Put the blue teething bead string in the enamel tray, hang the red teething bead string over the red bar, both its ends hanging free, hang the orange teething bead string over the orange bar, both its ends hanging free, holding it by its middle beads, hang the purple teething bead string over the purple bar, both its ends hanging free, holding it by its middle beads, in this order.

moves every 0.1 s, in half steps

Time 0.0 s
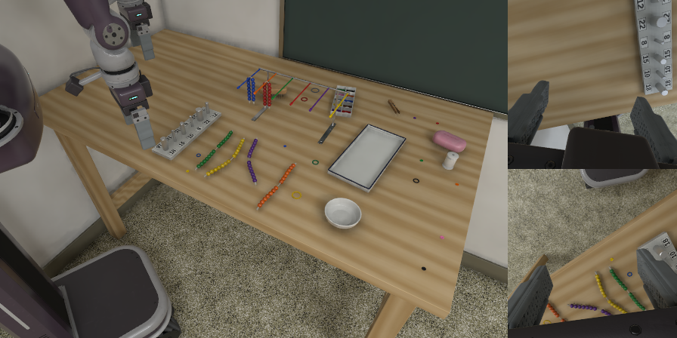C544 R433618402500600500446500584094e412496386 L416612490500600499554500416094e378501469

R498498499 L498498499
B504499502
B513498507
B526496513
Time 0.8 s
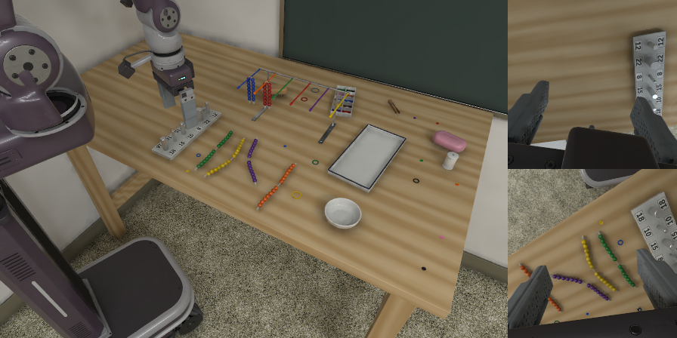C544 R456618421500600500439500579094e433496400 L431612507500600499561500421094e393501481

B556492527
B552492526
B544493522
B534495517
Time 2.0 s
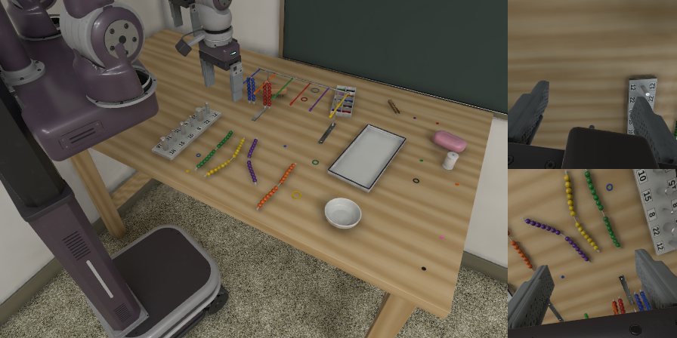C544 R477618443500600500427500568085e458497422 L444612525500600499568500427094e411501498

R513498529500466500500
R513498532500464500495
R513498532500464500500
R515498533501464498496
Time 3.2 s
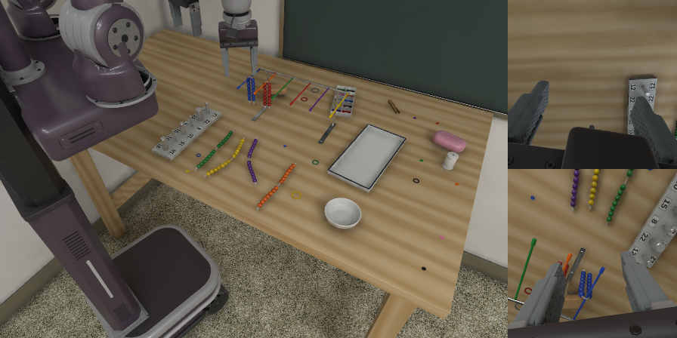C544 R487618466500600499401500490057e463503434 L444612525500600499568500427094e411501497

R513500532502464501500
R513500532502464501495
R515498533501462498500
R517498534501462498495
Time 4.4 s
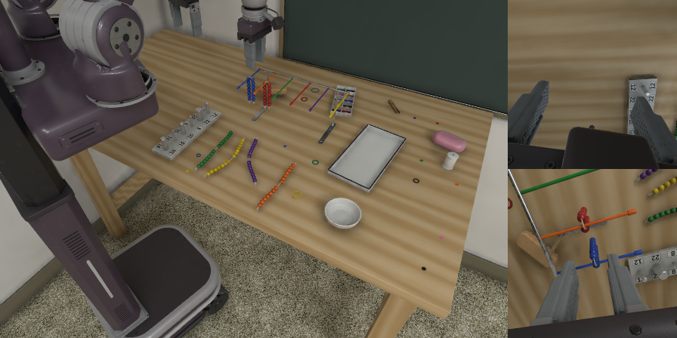C544 R497623488500600499442499418034e470516447 L444612525500600499568500427094e411501497

R504512509501482498500
hold
R499498497
hold
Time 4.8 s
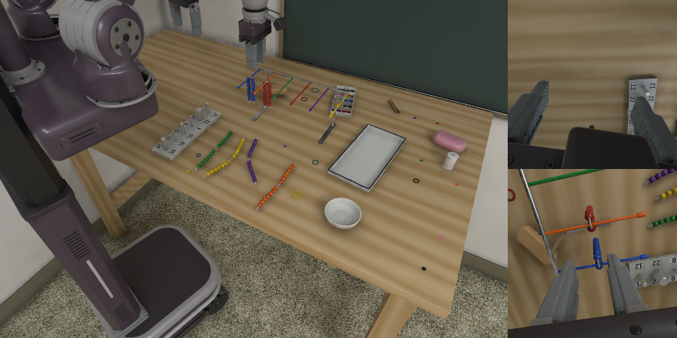C544 R498624488500600500446500416034e470518448 L444612525500600499568500427094e411501497

R498498499500500500500
hold
R498508496
R496524495
R494542494500498500500
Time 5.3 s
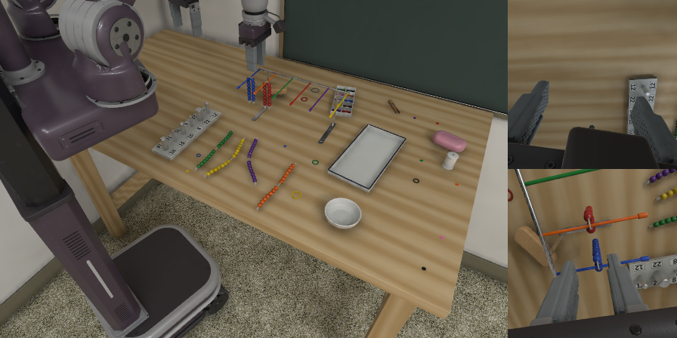C544 R497627488500600500446500416034e471520449 L444612525500600499568500427094e411501497

R493556493
R494558494
R498548496503500499500
R499530497
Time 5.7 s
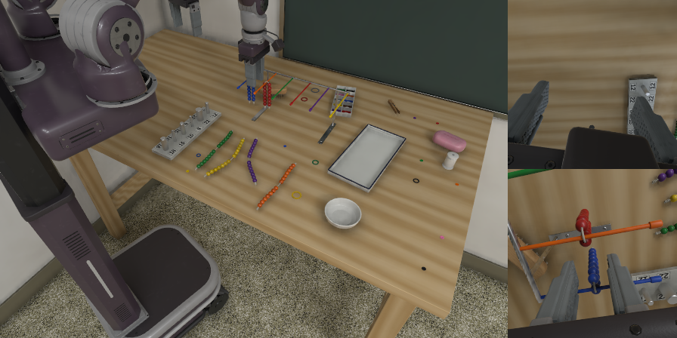C544 R497639487500600500447499415034e472528452 L444612525500600499568500427094e411501497

R499512497
hold
hold
R498498499500500500466
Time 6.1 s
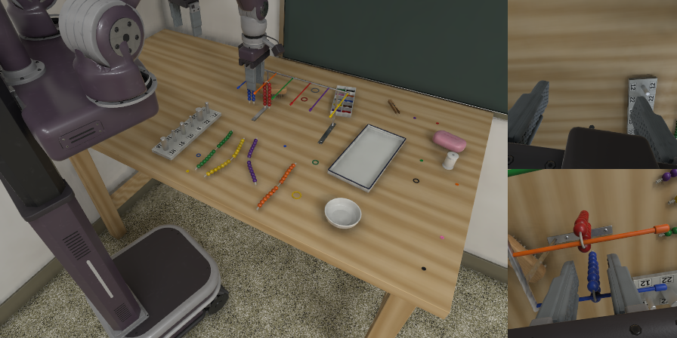C544 R497641487500600500447500415034e473529452 L444612525500600499568500427094e411501497

hold
hold
hold
hold
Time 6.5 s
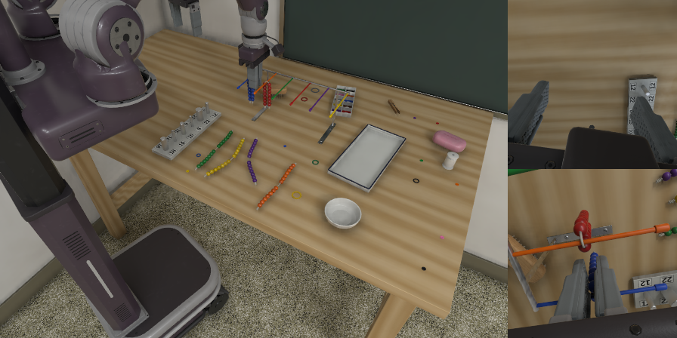C544 R497641487500600500447500415012e473529452 L444612525500600499568500427094e411501497

hold
hold
hold
R499496497
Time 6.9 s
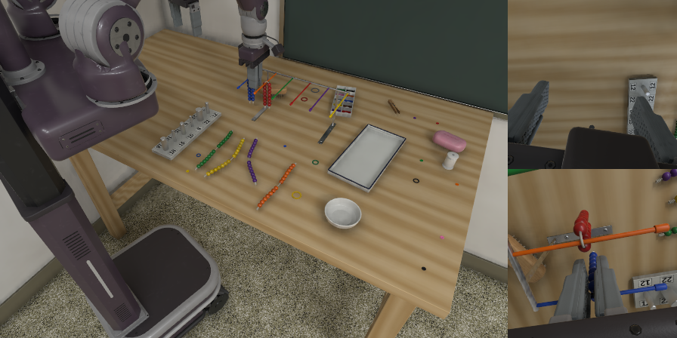C544 R497641487500600500447500415012e473529452 L444612525500600499568500427094e411501497

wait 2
R498498499
hold
R498496499
R499482497
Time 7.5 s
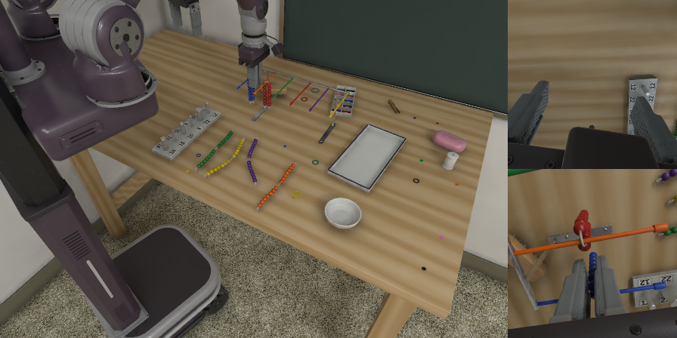C544 R496640487500600500447500415012e473528452 L444612525500600499568500427094e411501497

R499464497
R498438499
R498416499
R499406497
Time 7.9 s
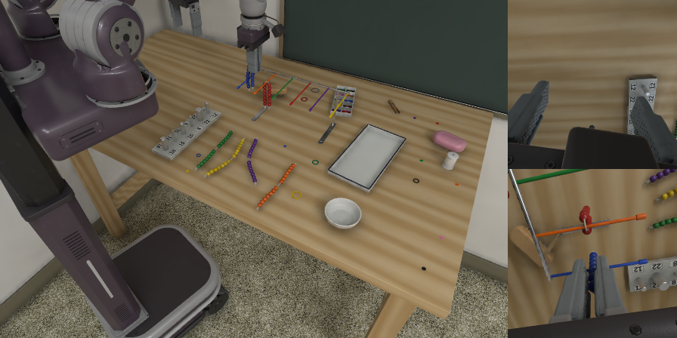C544 R497625487500600501447501415012e470519448 L444612525500600499568500427094e411501497

R504408493
R517428487
R532450478498500499500
R552472464500500496500
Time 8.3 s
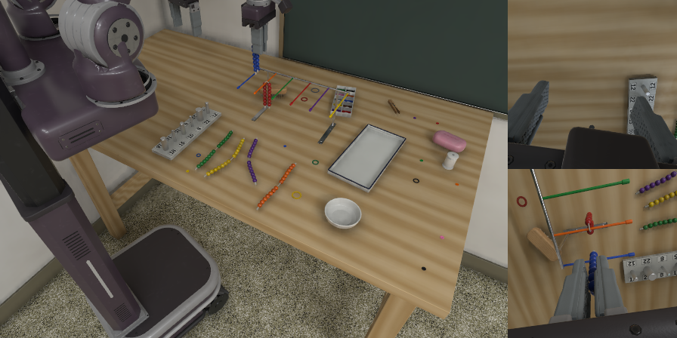C544 R502611484501600501447501415012e469510442 L444612525500600499568500427094e411501497

R570488451501500494500
R581498444500500493500
R585502442501500491500
R587502438502500489500
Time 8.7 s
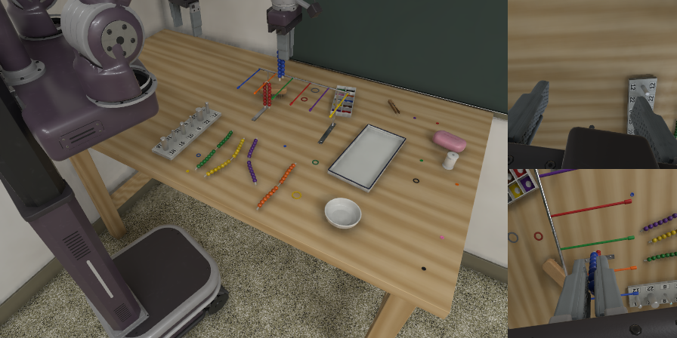C544 R518611473505600502447504415012e477510435 L444612525500600499568500427094e411501497

R587502438501500491500
R588502441501500491500
R588504441502500489500
R588502441502500489500
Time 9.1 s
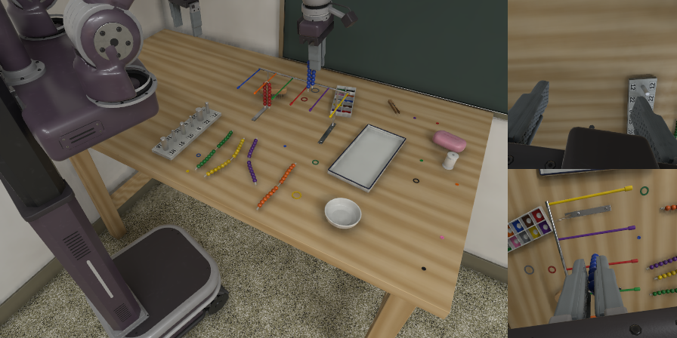C544 R540612459512599503448509415012e485513428 L444612525500600499568500427094e410501497

R588502441501500491500
R589504439501500491500
R588508441502500489500
R584522444502500489500
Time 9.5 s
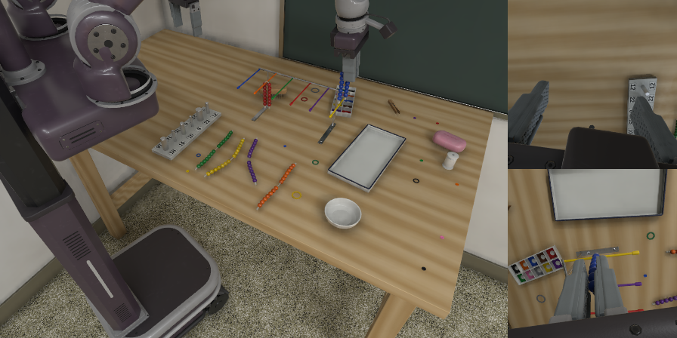C544 R560614446517598504448513415012e495519421 L444612525500600499568500427094e410501497

R577538447501500491500
R566558454
R555574463
R544580471
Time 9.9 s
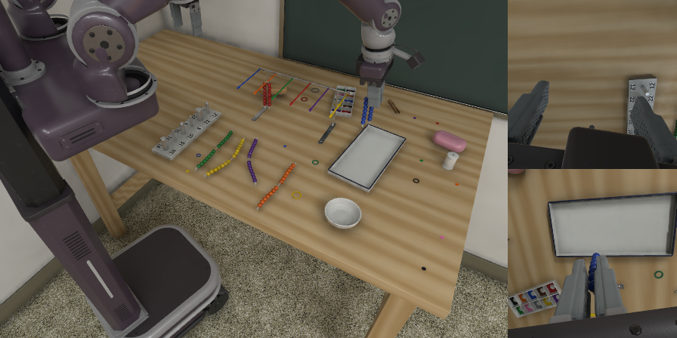C544 R573625437519598505449514415012e505534417 L444612525500600499568500427094e410501497

R534576476
R522560483
R512540488
R505516496 L496498500
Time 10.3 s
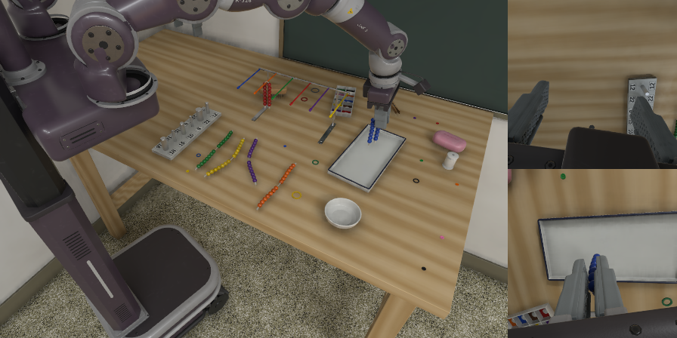C544 R579640433519598505449514415012e509548415 L444612524500600499568500427094e410501497

hold
hold
hold
hold
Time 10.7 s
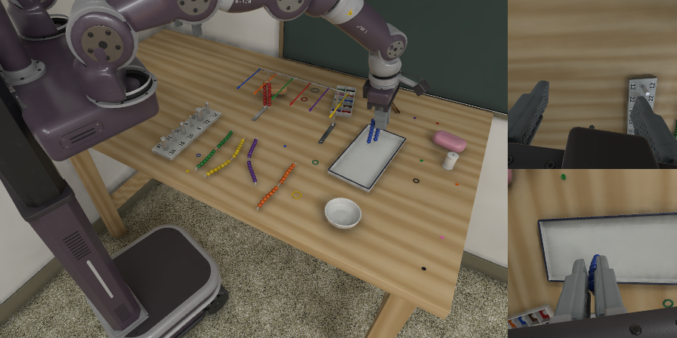C544 R579640433520598505449514415012e509549415 L444612525500600499568500427094e410501497

hold
hold
R494498501
hold
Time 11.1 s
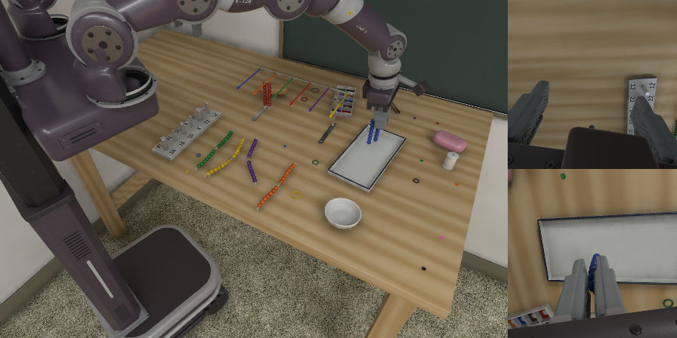C544 R579640433520598505449514415012e509549415 L444612525500600499568500427094e410501497

hold
hold
hold
R497510498
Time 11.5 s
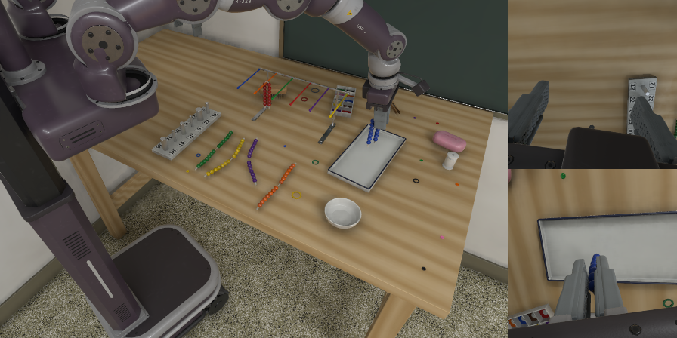C544 R579640433520598505449514415012e509549415 L444612525500600499568500427094e410501497

R494528494
R489546487
R485556479
R477554469
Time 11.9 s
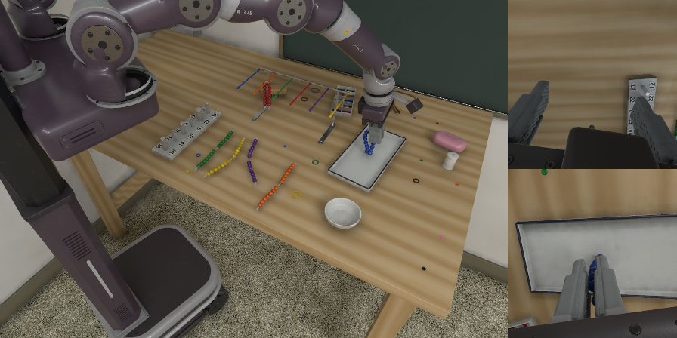C544 R577651430520598505449514415012e510555414 L444612525500600499568500427094e410501497

R469546462
R464536459
R462528458
R467520466
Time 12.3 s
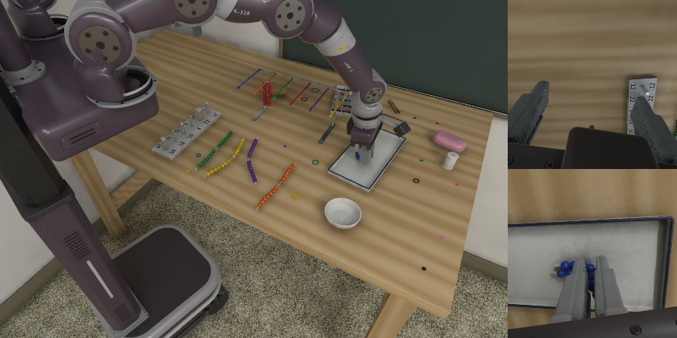C544 R570660421520598505449515415012e509555409 L444612524500600499568500427094e410501497

R478514475500500500522
R487506487
hold
hold
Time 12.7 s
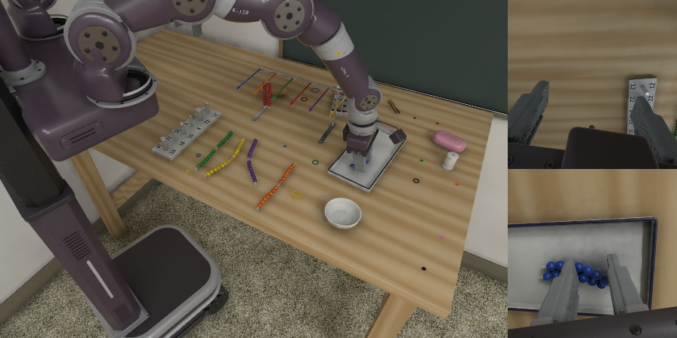C544 R568661418520598505449515415034e509554407 L444612525500600499568500427094e410501497

hold
hold
R498494499
R498474499
R497450501
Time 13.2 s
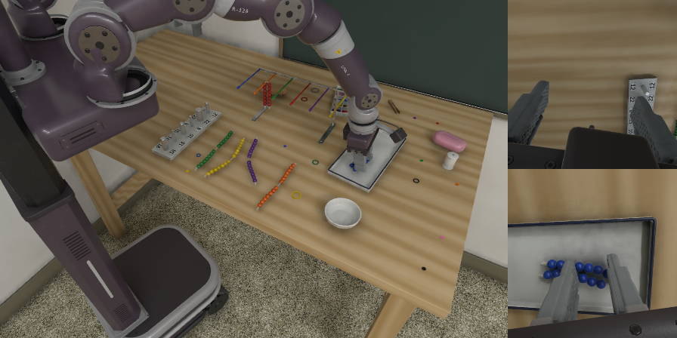C544 R568659418520598505449515415034e509552407 L444612524500600499568500427094e410501497

R499420502
R496400502
R491390506499500502500
R484394514500500504500
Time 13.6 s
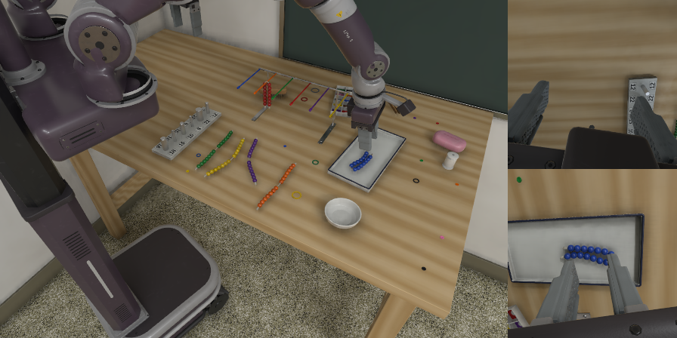C544 R567639419520598505449515415034e506536407 L444612524499600499568500427094e410501497

R475412525499500506500
R462436535498500508500
R446458554498500511500
R431474570497500512500
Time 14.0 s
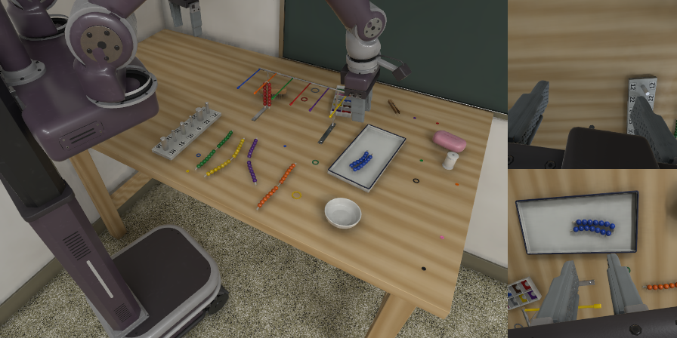C544 R559625427516599504448511415034e499523412 L444612524499600499568500427094e411501497

R423484580497500512500
R420490580497500512500
R420492580498500511500
R420494580498500511500
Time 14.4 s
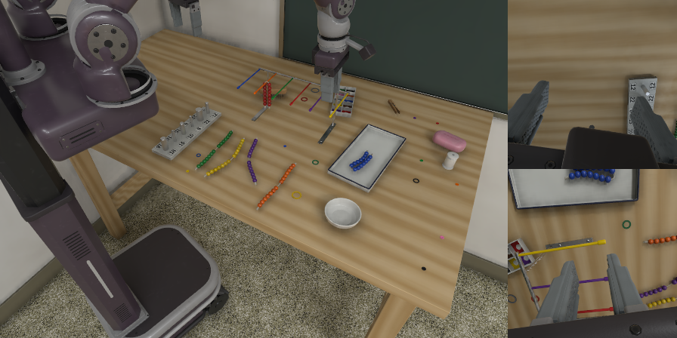C544 R543622445508600501447505415034e492518422 L444612525500600499568500427094e411501497

R419496579499500513500
R420496580500500512500
R422496581500500507500
R422496581500500504500
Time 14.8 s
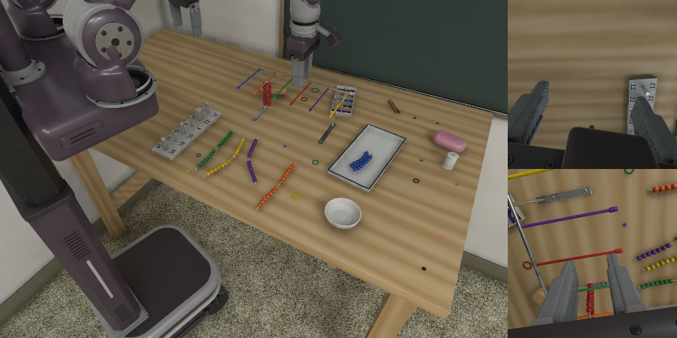C544 R526622462501600500447501415034e485516432 L444612525500600499568500427094e411501497

R423504580
R428514575
R447524556
R464528536
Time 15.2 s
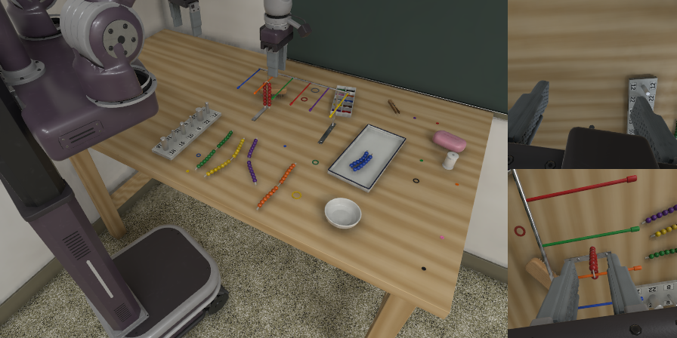C544 R511625478501600499447500415034e478519442 L444612525500600499568500427094e410501497

R482518517
R493506503
hold
R498498499
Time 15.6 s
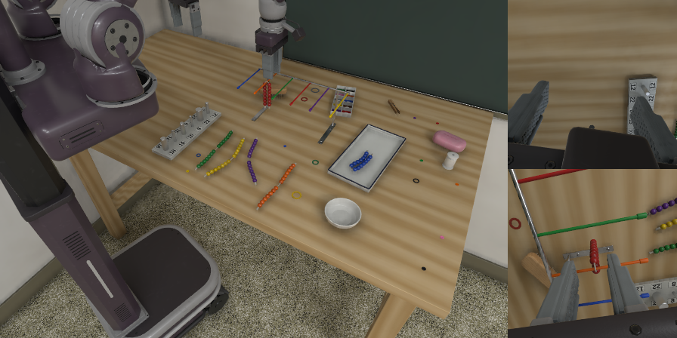C544 R509627480500600500447500415034e477520444 L444612525500600499568500427094e410501497

R498500499
R498512499
R499526497
R499540497
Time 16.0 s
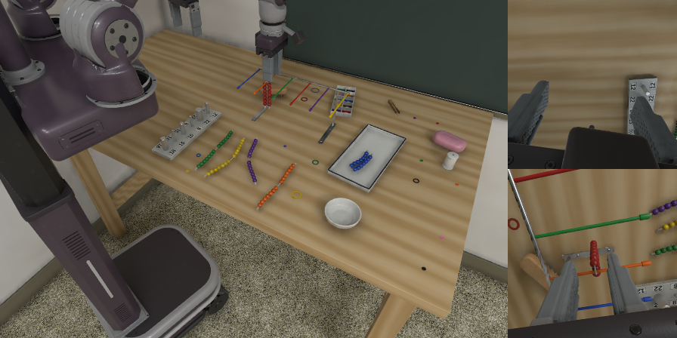C544 R509630480500600500447500415034e478523445 L444612525500600499568500427094e410501497

R498548496
R498544496
R498530496
R498514499
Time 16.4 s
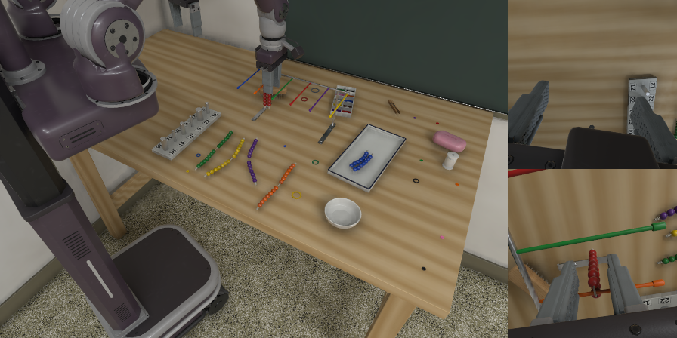C544 R509640480500600500447500415034e480529447 L444612525500600499568500427094e410501497

R498504499
hold
R498498499500500500466
hold
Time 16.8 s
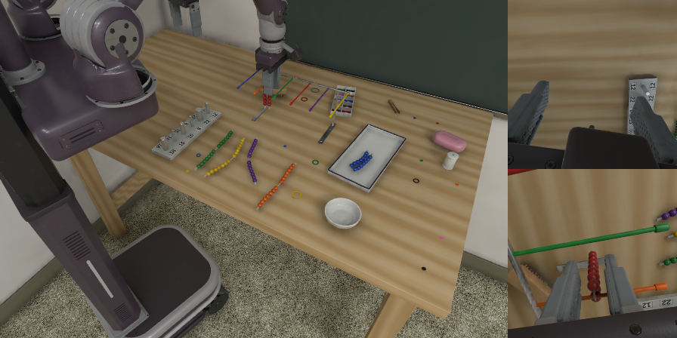C544 R509641480500600500447500415013e480530447 L444612525500600499568500427094e410501497

hold
hold
hold
hold
